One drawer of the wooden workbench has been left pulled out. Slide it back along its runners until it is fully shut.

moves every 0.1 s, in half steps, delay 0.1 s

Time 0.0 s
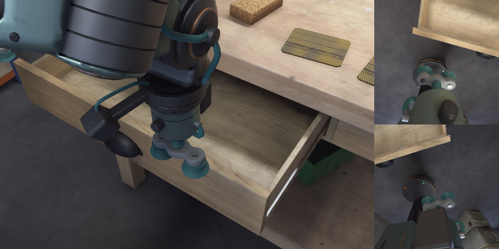C547 R496592326501600500582500443040e425517306 L410606399500600500582500443040e342522371

hold
R498508503504500498500
R494520510509500493500
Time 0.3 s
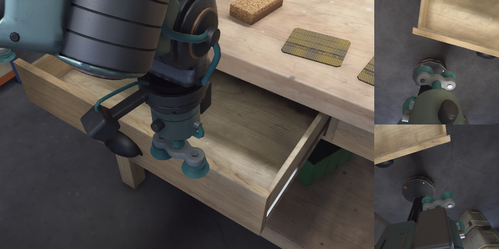C547 R496592326501600501582500443040e425517306 L410606399500600500582500443040e342522371

R487538518517500487500
R482554527526500483500
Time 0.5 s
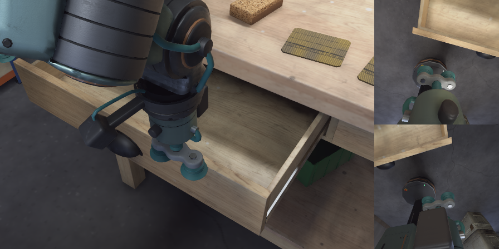C547 R495595327504600505582500443040e423518307 L410606399500600500582500443040e342522371

R478564529530500480500
R477568528531500479500
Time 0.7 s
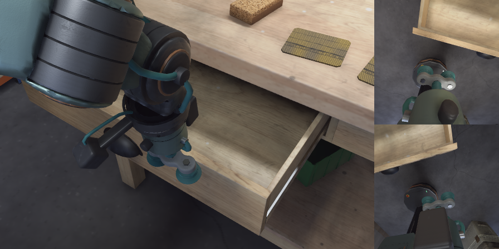C547 R492603331512598518582500443040e419519310 L410606399500600500582500443040e342522371

R475568527532500477500
R475568527532500477500
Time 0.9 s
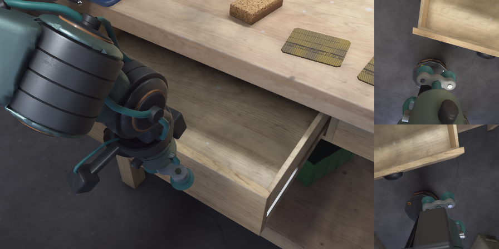C547 R490609334518595526582500443040e417519312 L410606399500600500582500443040e342522371

R474568529532500477500e509508508
R474568529532500477500e525510508
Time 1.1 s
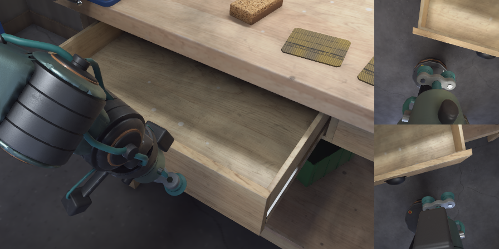C547 R488616337526589537582500443040e416520314 L410606399500600500582500443040e342522371

R476568530532500477500e536524521
R477568531532500477500e547540535
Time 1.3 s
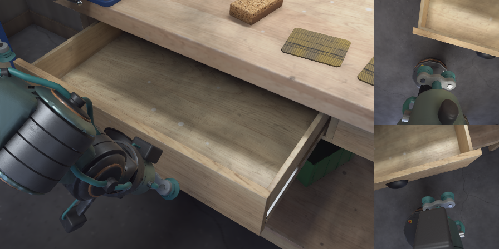C547 R485624340533582547582500443040e419521315 L410606399501600500582500443040e342522371

R480568535532500477500e558552539
R482566538534500478500e571564541
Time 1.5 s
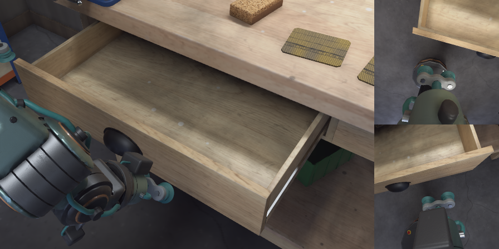C547 R482631343539573556582500443040e423525318 L410606399501600500582500443040e342522372

R487564541534500478500e576578540
R493560544532500477500e578588537
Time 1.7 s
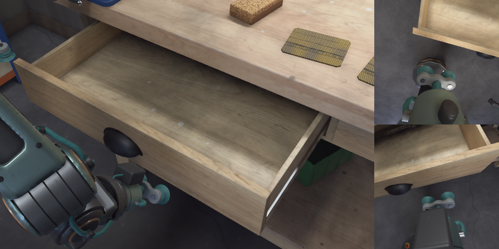C547 R481638347544563564582500443040e430532323 L410606399501600500582500443040e342522372

R497548540527500481500e570582527
R501532533520500486500
